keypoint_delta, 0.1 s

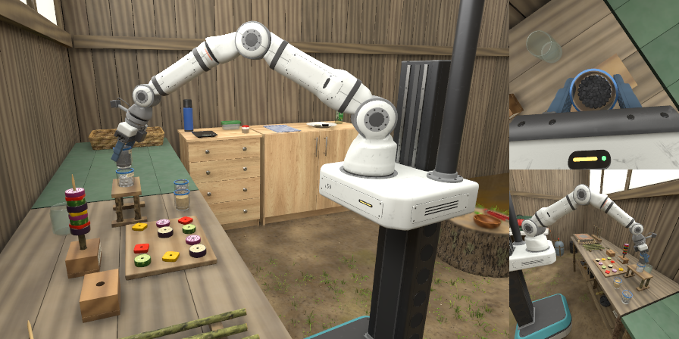R -444 266 1111, -49 87 8, 16 0 99, 56. Base. Camera 483, 0 27 96, 100 0 0

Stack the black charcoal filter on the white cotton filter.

R501512499500500506498500495 B500500500
